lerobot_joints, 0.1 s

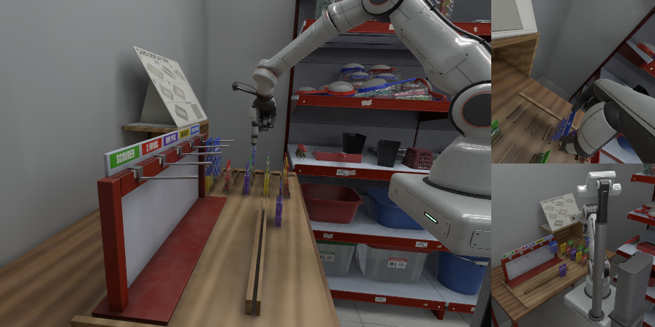R joints 37 36 85 -55 47 70, 591 -500 185, 6 0 -100, 2 -100 0, 41, tips 21 23 177, 21 109 178, 9 62 91, -14 58 81, -31 59 73. Torso joints 588. Base. Camera 518 644 356, 9 -97 -24, -99 -10 4
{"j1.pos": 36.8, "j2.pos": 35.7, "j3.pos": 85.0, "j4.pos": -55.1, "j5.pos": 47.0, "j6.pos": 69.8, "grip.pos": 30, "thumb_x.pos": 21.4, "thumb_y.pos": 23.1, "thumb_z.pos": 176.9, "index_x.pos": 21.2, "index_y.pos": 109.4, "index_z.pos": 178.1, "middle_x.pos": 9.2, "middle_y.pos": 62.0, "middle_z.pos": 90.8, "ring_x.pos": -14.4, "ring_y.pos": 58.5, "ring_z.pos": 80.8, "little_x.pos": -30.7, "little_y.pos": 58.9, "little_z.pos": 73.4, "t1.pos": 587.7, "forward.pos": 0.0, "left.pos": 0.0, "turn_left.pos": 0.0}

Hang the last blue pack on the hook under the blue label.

{"j1.pos": 36.5, "j2.pos": 28.5, "j3.pos": 89.2, "j4.pos": -53.5, "j5.pos": 50.1, "j6.pos": 65.8, "grip.pos": 20, "thumb_x.pos": 22.2, "thumb_y.pos": 34.5, "thumb_z.pos": 175.8, "index_x.pos": 22.9, "index_y.pos": 98.5, "index_z.pos": 176.9, "middle_x.pos": 9.2, "middle_y.pos": 64.0, "middle_z.pos": 88.8, "ring_x.pos": -14.4, "ring_y.pos": 60.5, "ring_z.pos": 79.8, "little_x.pos": -30.7, "little_y.pos": 59.9, "little_z.pos": 72.4, "t1.pos": 587.7, "forward.pos": -0.1, "left.pos": -0.1, "turn_left.pos": 0.0}
